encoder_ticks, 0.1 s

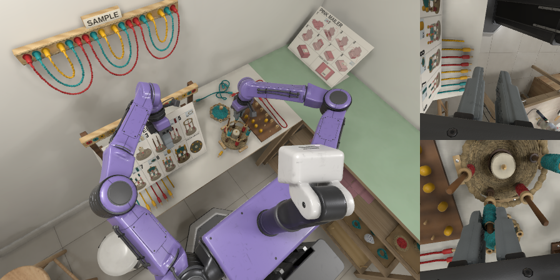R joints 119 65 49 106 -56 -88 62, 484 -335 150, 0 0 -100, 2 100 0, 17. L joints 119 14 62 71 98 129 -90, 470 67 312, -50 1 -87, -87 2 50, 19. Torso joints 781. Base. Camera 122 215 1096, 31 -33 -89, -59 -80 9
3402,2784,2609,3250,1410,1052,2755,17,3402,2208,2748,2852,3166,3521,1023,19,781,0,0,2048

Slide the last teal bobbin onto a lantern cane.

3382,2780,2602,3248,1385,1085,2746,13,3402,2209,2748,2853,3166,3521,1024,19,781,0,0,2048
